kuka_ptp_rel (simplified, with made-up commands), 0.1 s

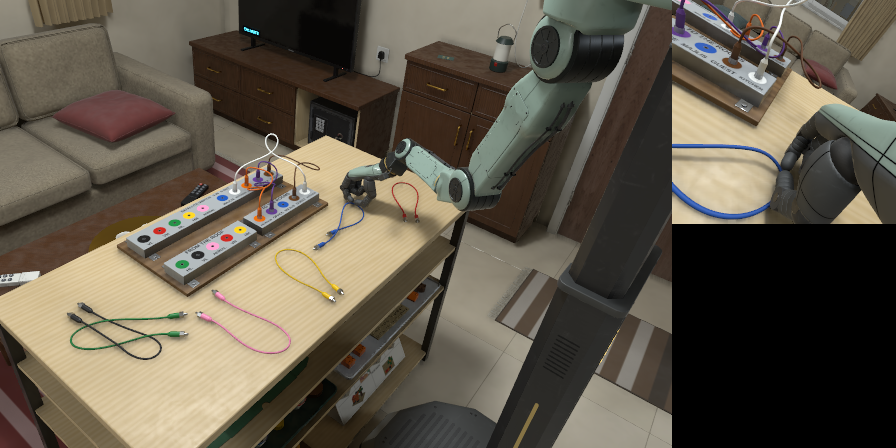R joints 32 17 65 33 -55 -44, 626 -208 5, 5 14 -99, 100 2 5, 0, tips 22 46 128, 25 68 130, 8 52 84, -13 49 75. Torso joints 772. Base. Camera -179 964 931, 49 -65 -58, -76 -64 9

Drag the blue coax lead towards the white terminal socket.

PTP_REL {A1 -0.21, A2 -0.66, A3 2.52, A4 -0.60, A5 -1.62, A6 1.83}
GRIP(5.5)
